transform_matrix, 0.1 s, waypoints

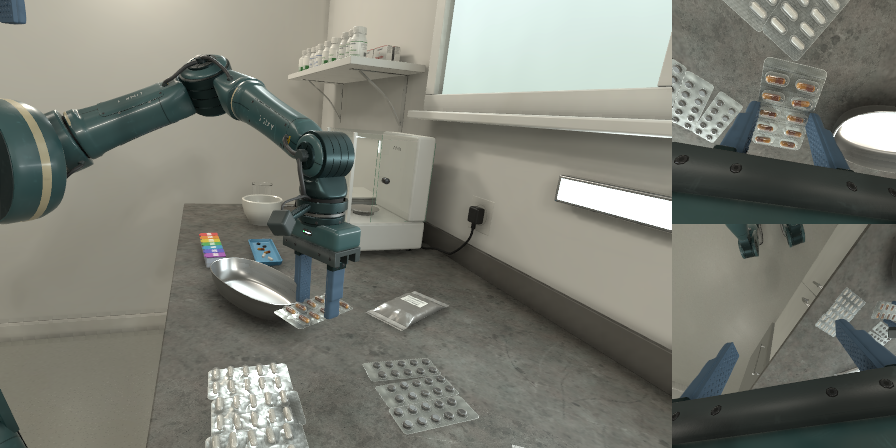R 351 29 412, 0 0 -100, 0 100 0, 110. L 505 364 88, 1 1 -100, -94 33 -1, 53. Camera 760 -114 350, -43 87 -26, 89 46 8
right matrix: -1.000 -0.001 0.000 0.351 -0.001 1.000 0.000 0.029 0.000 0.000 -1.000 0.412; gripper: 0.110
left matrix: -0.333 -0.943 0.014 0.505 -0.943 0.333 0.005 0.364 -0.010 -0.012 -1.000 0.088; gripper: 0.053

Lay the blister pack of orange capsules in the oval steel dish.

left matrix: -0.035 -0.999 0.009 0.469 -0.999 0.035 0.012 0.383 -0.012 -0.009 -1.000 0.094; gripper: 0.051
